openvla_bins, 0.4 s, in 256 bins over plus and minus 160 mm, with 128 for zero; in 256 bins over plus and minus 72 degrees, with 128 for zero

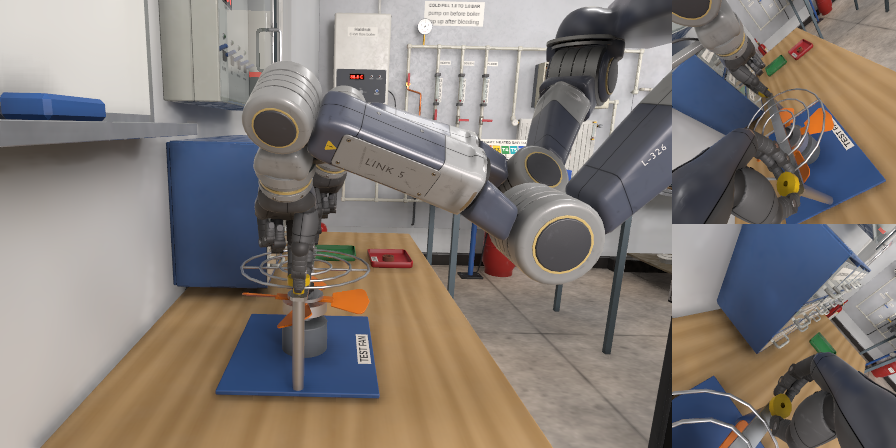R -45 20 827, -2 98 20, -34 -20 92, 19, tips 14 31 124, 24 65 125, 7 65 125, -10 43 56, -22 41 51. L -48 68 598, -3 98 20, 6 20 -98, 20, tips 15 -28 124, 24 -63 125, 6 -63 125, -10 -43 56, -22 -42 51. Base. Camera 359, 2 -98 -21

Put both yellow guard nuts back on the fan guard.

126 128 128 127 182 140 15 125 112 134 130 138 131 128 136 131 128 128 128 128 128 128 127 128 127 127 182 140 14 127 144 134 129 120 130 129 121 131 128 128 128 128 128 128 128 128 128
